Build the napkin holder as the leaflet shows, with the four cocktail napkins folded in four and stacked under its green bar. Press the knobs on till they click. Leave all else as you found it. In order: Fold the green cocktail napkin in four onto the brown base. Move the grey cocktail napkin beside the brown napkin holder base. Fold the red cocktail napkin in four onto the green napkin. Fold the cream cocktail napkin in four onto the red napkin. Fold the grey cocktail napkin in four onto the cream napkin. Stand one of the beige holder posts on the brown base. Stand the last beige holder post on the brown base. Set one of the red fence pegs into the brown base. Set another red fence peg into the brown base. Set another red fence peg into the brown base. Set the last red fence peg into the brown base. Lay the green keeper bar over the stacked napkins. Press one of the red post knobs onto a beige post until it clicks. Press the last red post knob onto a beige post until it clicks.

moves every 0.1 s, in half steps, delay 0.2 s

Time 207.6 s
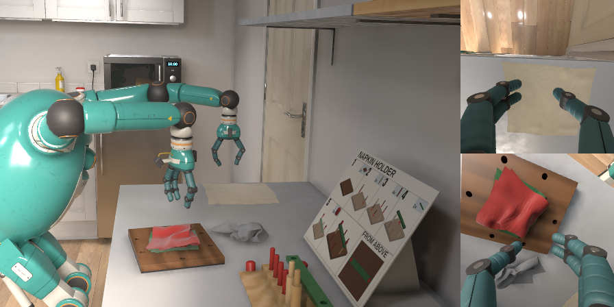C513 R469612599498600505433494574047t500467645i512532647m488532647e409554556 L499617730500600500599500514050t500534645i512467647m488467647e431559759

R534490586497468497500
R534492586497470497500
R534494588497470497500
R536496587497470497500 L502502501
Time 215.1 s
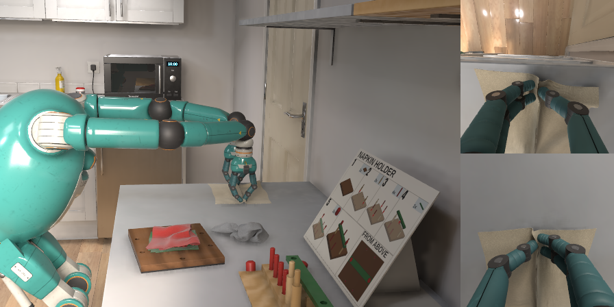C513 R513638684500600500401500486000t500493646i512508647m488511647e455576637 L507638732500600500599500514002t500509645i512490647m488491647e434573747

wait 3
R502502499 L500502500
R500498500 L500498500
R500492500 L502492499
R500486500 L500486500
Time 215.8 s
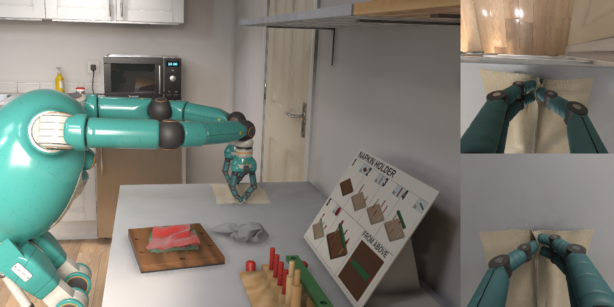C513 R513638684500600500401500486000t500494646i512508647m488511647e455576637 L507638732500600500599500514000t500506644i512491646m488490647e434573748

R498480501 L498480499
R498476499 L498476501
R498474499 L498472499
R498472499 L498472501
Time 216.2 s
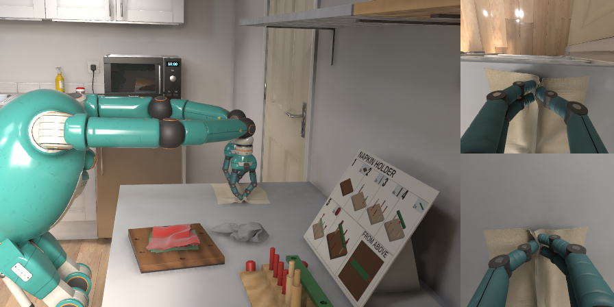C513 R512635684500600500401500486000t500494646i512508647m488510647e455575636 L507635732500600500599500514000t500506644i512491646m488490647e434572748

R496470499 L496470501
R495466497 L494466500
R491460497 L489460499
R486456496 L485456498
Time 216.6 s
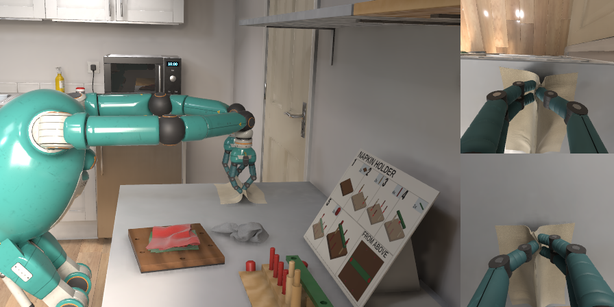C513 R512629684500600500401500486000t500494645i512508647m488510647e455572635 L506629732500600500599500514000t500506644i512491646m488490647e434568750

R480454496e499468475 L480454497
R474452495 L474454495
R465454494 L465454494
R456458492 L456460492
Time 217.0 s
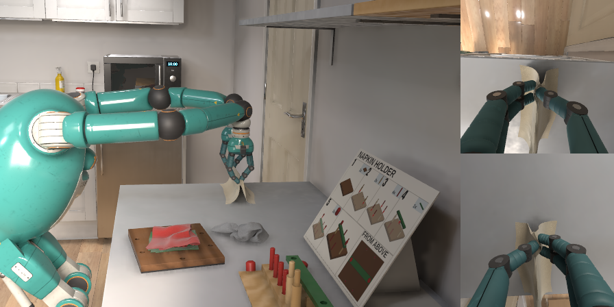C513 R508618683500600500401500486000t500494645i512508647m488510647e455565630 L503618731501600500599499514000t500506644i512491646m488490647e432559757

R449464490 L449464490
R444472487 L443470490e474464547
R440480489 L441480490499500502500e475470543
R438486489 L439488491
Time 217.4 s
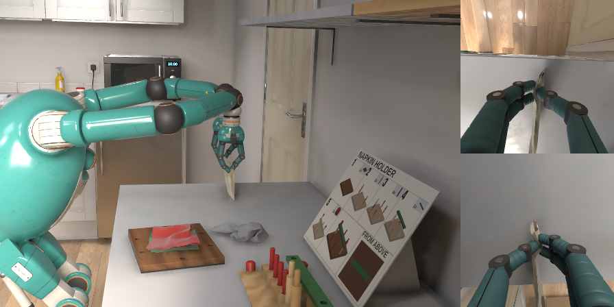C513 R500611682500600500401500485000t500494645i512508647m488509646e454562622 L494610730501600500599499514000t500506644i512491646m488490647e428554765

R438494487 L438494489
R436498488e492492461 L438498487
R436500488e490490459 L438500487
R438500489 L436500488
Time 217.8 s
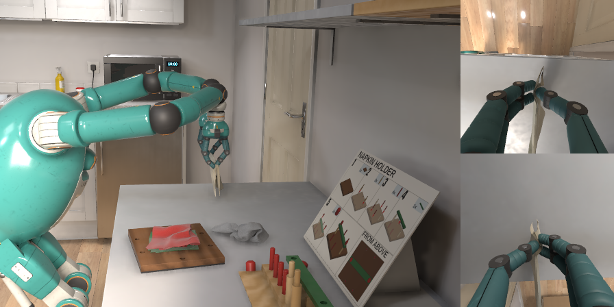C513 R485607679500600500401500485000t500494645i512508647m488509646e453560611 L479607727500600500599500514000t500506644i512491646m488490647e422547776

R436502490501500502500 L436500490
R436500490 L438500489
R440500487 L440500489
R442500488 L442500488
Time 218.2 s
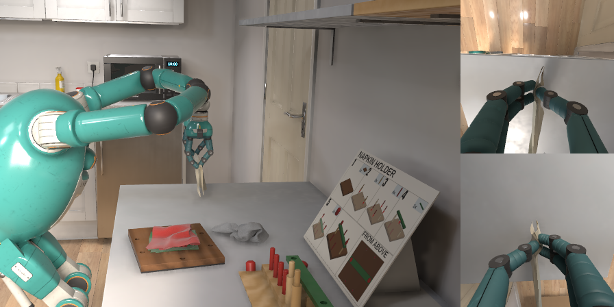C513 R471607676500600500401500485000t500495645i512508647m488509646e451559604 L465607725501600500599499514000t500506644i512491646m488490647e417545782

R447500491 L447500491
R452502491 L452502491
R456504492e494492485 L456504492
R458504492 L458504492
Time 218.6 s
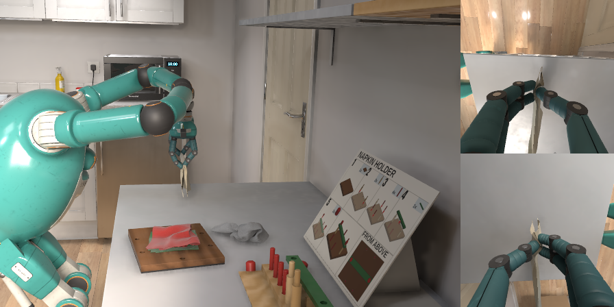C513 R460607674500600500401500485000t500495645i512508647m488509646e450558601 L454607723501600500599499514000t500506644i512491646m488490647e415544785

R460504493500500500500 L460504493
R464506492 L463506494e491490505
R469510495 L469508495
R474512495 L474510495
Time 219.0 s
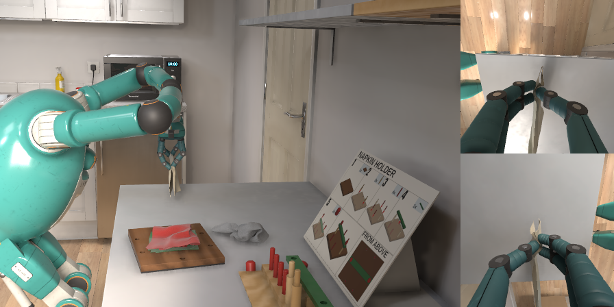C513 R450608672500600500401500486000t500495645i512508647m488509646e448557598 L444608721501600500599499514000t500506644i512491646m488490647e412542787

R478512496 L478512496
R482512495 L480512497
R489508497 L489508499
hold
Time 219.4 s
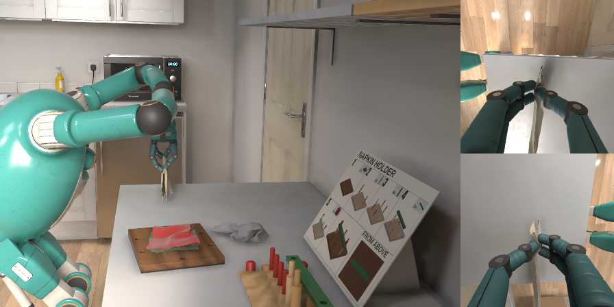C513 R444611672500600500401500486000t500495645i512508647m488508646e448558597 L439610720500600500599500514000t500506644i512491646m488490647e412542788

L500502500
hold
hold
hold
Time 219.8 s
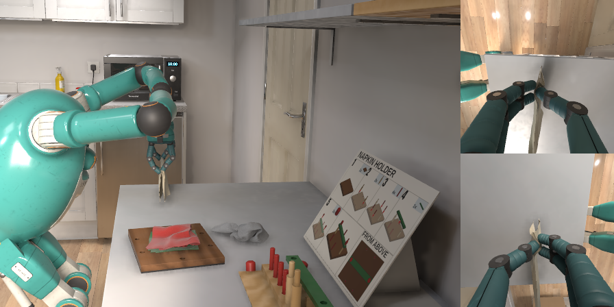C513 R443611671500600500401500486000t500495645i512508647m488508646e448558597 L438611720500600500599500514000t500506644i512491646m488490647e412542788

hold
hold
hold
hold
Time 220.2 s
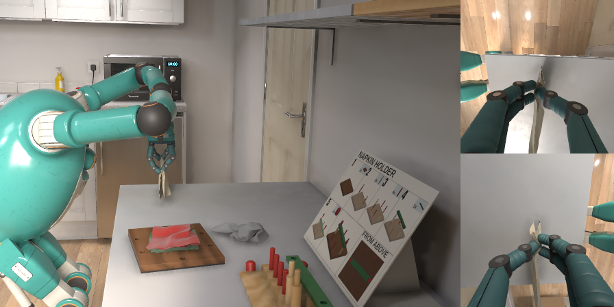C513 R443611671500600500401500486000t500495645i512508647m488508646e448558597 L438611720500600500599500514000t500506644i512491646m488490647e412542788

hold
hold
hold
hold
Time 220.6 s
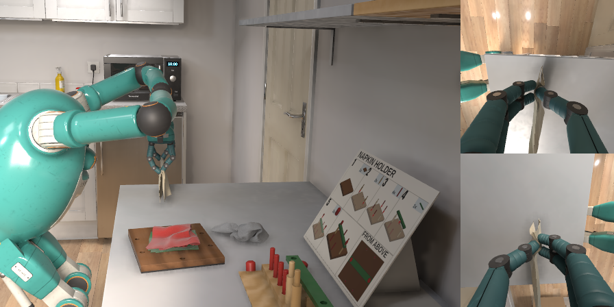C513 R443611671500600500401500486000t500495645i512508647m488508646e448558597 L438611720500600500599500514000t500506644i512491646m488490647e412542788

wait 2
R508506500501500504500 L509506502499500504500
R517512501500500508500 L516512504498500509500
R521514502498500509500 L520514504498500509500
R521514502498500509500 L520514504498500509500
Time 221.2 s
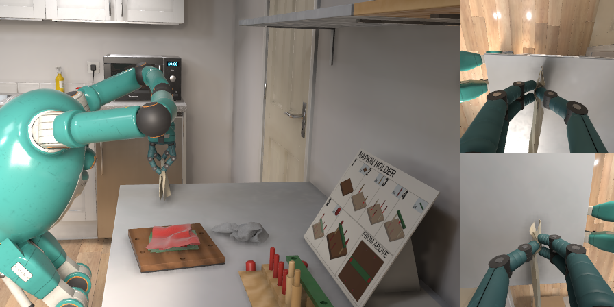C513 R445613671497600500401497486000t500495645i512508647m488508646e448560596 L439612720497600499599503514000t500506644i512491646m488490647e413544788

R521514502498500509500 L520514504498500509500
R522516504498500509500 L522514504498500509500
R524516503497500511500 L526516505499500511500
R528518502498500513500 L528520504500500513500
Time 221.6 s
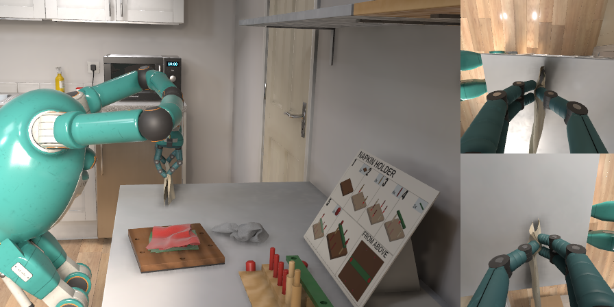C513 R449616672490600499402490485000t500495645i512508647m488508646e450563598 L444615721490600498599510514000t500506644i512491646m488490647e415547786

R530520504498500513500 L531520505500500513500
R533520505498500513500 L531520505498500513500
R531520505498500513500 L531520505498500513500
R528520504498500513500e506508519 L529520506498500513500
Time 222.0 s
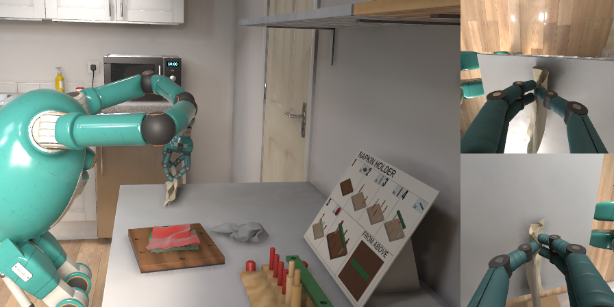C513 R456620673480598497403480486000t500495645i512508647m488508646e451566601 L450619721480598497597520514000t500506644i512491647m488490647e419552783

R528520502497500511500e505508517 L526518505499500511500
R526518503498500509500 L525518505498500509500
R521520502498500509500 L522520504498500509500
R521518502498500509500 L522516504498500509500
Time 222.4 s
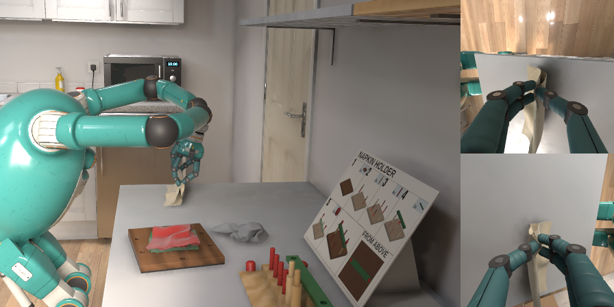C513 R461624674471596496405471486000t500495645i512508647m488509646e453569606 L456623722471596496595529513000t500506644i512491647m488490647e423556779

R521520502498500509500 L520518503500500508500
R521518502498500509500 L520518504500500508500
R520516503498500509500 L520518504498500509500
R520516503498500507500 L518518503498500509500
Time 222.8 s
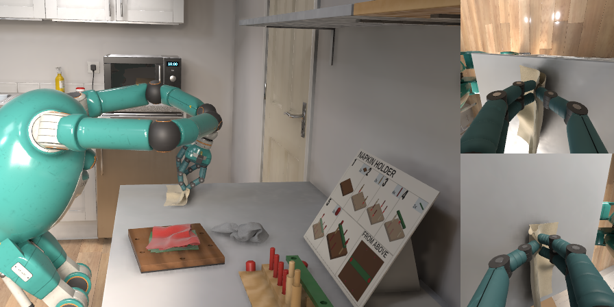C513 R466628675464593495408464486000t500495645i512508647m488509646e454572610 L460627723465594495593535513000t500506644i512491647m488490647e426561774

R517516501499500504500 L516516504500500506500
R515514500499502502500 L516514504
R515514500499500502500 L516514504501500502500
R515514502 L513514502
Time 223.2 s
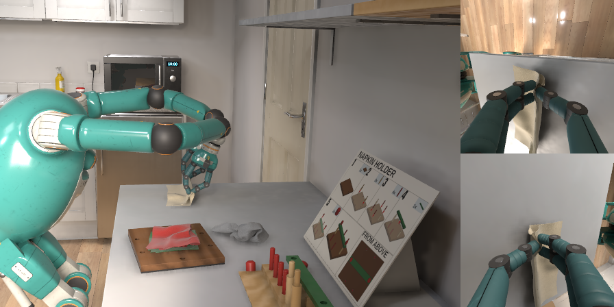C513 R469631675460592494409460487000t500495645i512508647m488509646e454575614 L464630723460592494591540513000t500506644i512491647m488490647e429564770

R515514502501500502500 L513512502501500502500
R513512502 L514512504
R513512500 L514512504499500502500
R513510500498500501500 L511510503
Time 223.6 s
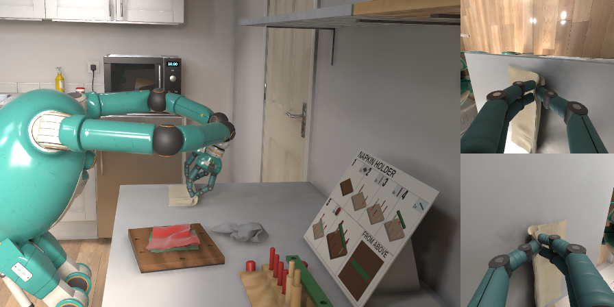C513 R472633676459591494410458487000t500495645i512508647m488509646e455576616 L466633724459591494590541513000t500506644i512491647m488490647e430566768

R508506500 L509506502
hold
L500502500
R500500500
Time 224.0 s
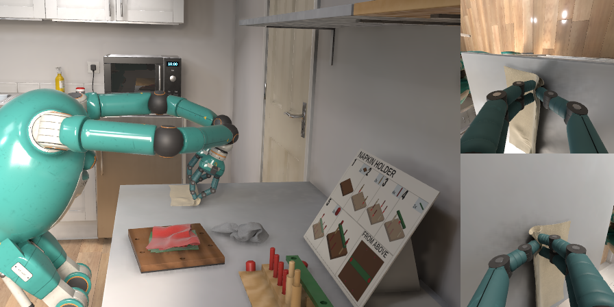C513 R474635676458591494410458487000t500495645i512508647m488509646e455578619 L469635724458591494590542513000t500506644i512491647m488490647e431569765

Rt500514493i500488495m500489496 Lt500488494i500512495m500512495
Rt500505496i500496497m500497498 Lt500498498i500503498m500503498
Rt500487500i500511499m500511500 L501498502t500517501i500486500m500486500
Rt500475501i500522500m500521500 Lt500530502i500474500m500474500
R500498500t500474502i500523501m500521501 Lt500529502i500474501m500475501
Rt500484500i500514500 L499500498m500484500
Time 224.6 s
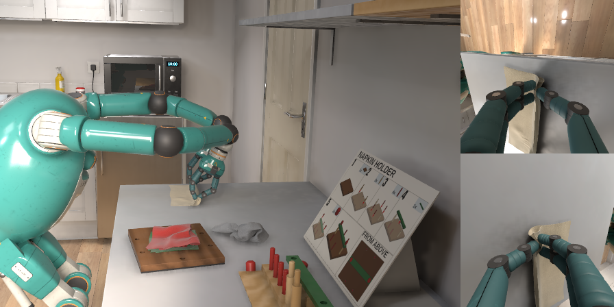C513 R474635676458591494410458487007t500489644i512512646m488513646e455578618 L469635724458591494590542513013t500515645i512485646m488484647e431569765

Ri500506500
Lt500507500
hold
Lt500507500
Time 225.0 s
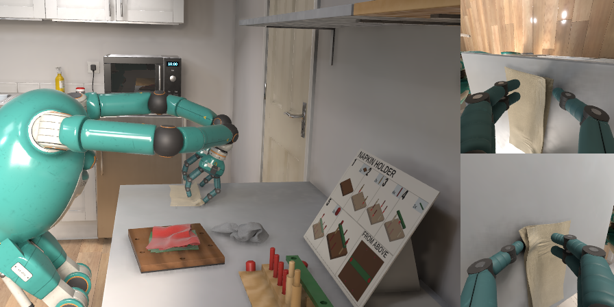C513 R474635676458591494410458487045t500468645i512531647m488531647e455578618 L469634724458591494590542513054t500535645i512463647m488463647e431568765

Lt500507500
R502500499 L502502499501500498500t500507500
R502498501501500498500 L502502501501500496500
R502496501502500493500 L502500501500500494500t500506501
R502496499502500491500 L501498502502500493500
R502496499503500489500 L500496500501500489500
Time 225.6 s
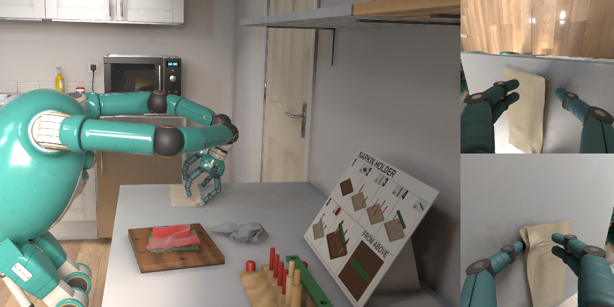C513 R474635676460591494410459487046t500468645i512531647m488531647e455577618 L469634724460592494591540513058t500538645i512463647m488463647e430567767

R502492499502500487500 L502494499502500487500
R501488502502500485500e496480478 L502488499502500485500t500498500
R501484502503500482500 L500484500503500482500t500496500
R500480500503500480500 L498478501503500480500t500496500
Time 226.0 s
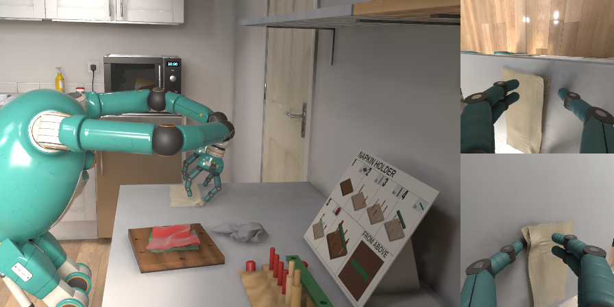C513 R475633676468595496406468486046t500468645i512531647m488531647e454575614 L469633724468595496594532513062t500543646i512463647m488463647e429564770

R498476499504500478500 L498476499502500479500e483464526
R496470499503504474500 L498470499503504476500
R496468501503510474500 L498468501503508474500
R491466505503518476500 L503468497501516477500
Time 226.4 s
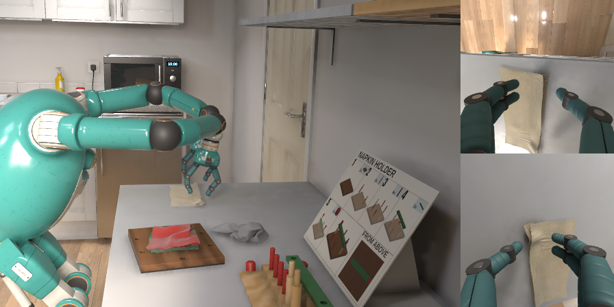C513 R475629676483599498402483486046t500468645i512531647m488531647e453570608 L469629724483599497598517514059t500539646i512463647m488463647e425557776

R486468508503524480500 L508470493501524481500
R479474508501530489500e496476495 L512474490501532489500
R476480509499536498500e499482502 L512480490501536496500
R472486510500538500500e499484504 L512486486500538500500
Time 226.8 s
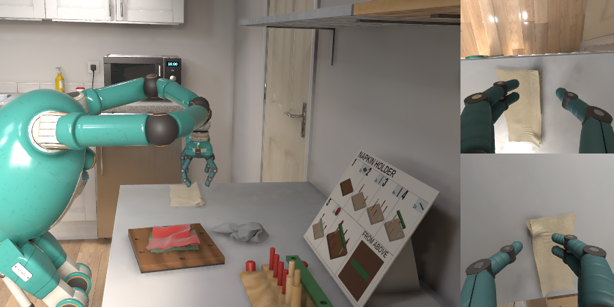C513 R474623677499600500400499498046t500468645i512531647m488531647e452566605 L470622724498600500600502502058t500539646i512463647m488463647e423553778

R469490513500536500500 L512490484501536502500
R469492513501536502500 L511494482501536502500
R470494513501534502500 L512494484500534500500
R481498508500522500500 L508498491500522500500
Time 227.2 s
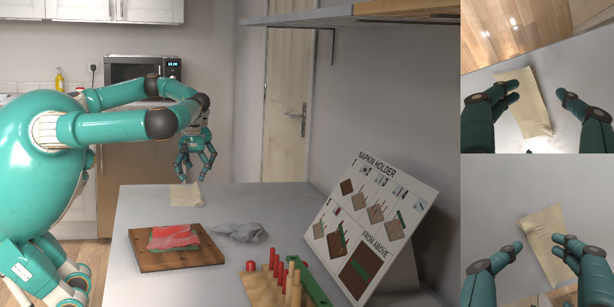C513 R467619679501600500404501528046t500468645i512531647m488531647e452562606 L473619720500600500596500472058t500539646i512463647m488463647e424553774

R492500502500508500500
L500500500
hold
R500500500500502500500 L499500498500502500500
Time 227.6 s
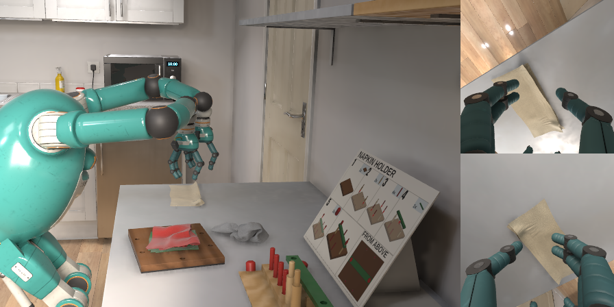C513 R463619681500600500408500540046t500468645i512531647m488531647e452562607 L475618719500600500592500460058t500539646i512463647m488463647e425553773

R493502506500514500500 L502502491500514500500
R487504512500526500500 L502504485500526500500
R484506515500530500500 L503504482500530500500
R484506515500530500500 L506504484498530501500
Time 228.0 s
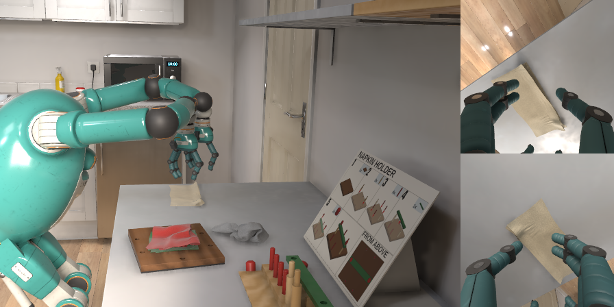C513 R462619682500600500413500549046t500468645i512531647m488531647e452562608 L475619717500600500587500451058t500539646i512463647m488463647e426554772

R484506515500532500500 L505504482498532501500
R484506515502532499500 L503504480500532500500
R483506513502532499500 L505504482500532500500
R483506513501532502500e501494512 L505504482500532500500
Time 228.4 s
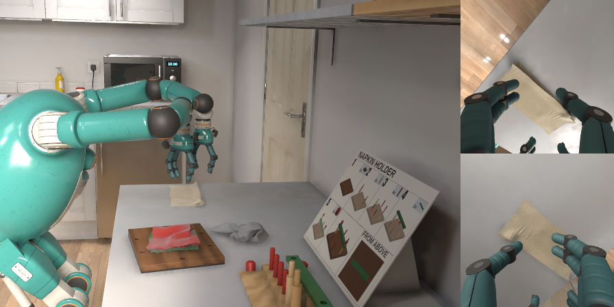C513 R459620685500600500427500568046t500468645i512531647m488531647e453563610 L476619713500600500573500432058t500539646i512463647m488463647e428555769

R484506515501530502500 L503504480500532500500
R486506517500530500500 L503506480499532498500
R486510517500534500500 L502510479500534500500
R487512519500538500500 L501514477500536500500
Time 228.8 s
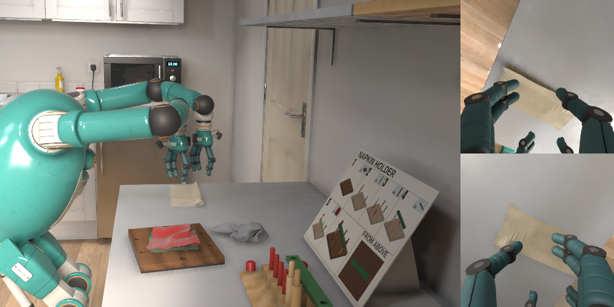C513 R455622689500600500445500583046t500468645i512531647m488531647e453562613 L476620709500600500555500416058t500539646i512463647m488463647e429557766

R487514520500538500500 L499516475500538500500
R490516522500538500500 L498518473500538500500e505504482
R490516522500538500500 L497518476500538500500
R491516517502536499500 L495520476500536500500
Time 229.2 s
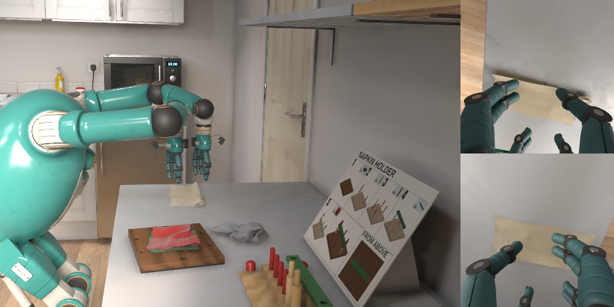C513 R452625693500600500470500595046t500468645i512531647m488531647e454563618 L476624704500600500529500404058t500539646i512463647m488463647e431559761

R494518514502524499500 L492524481500522500500
R497522509 L489528484
R499522504e500504508 L488528489
R499520502 L488528493
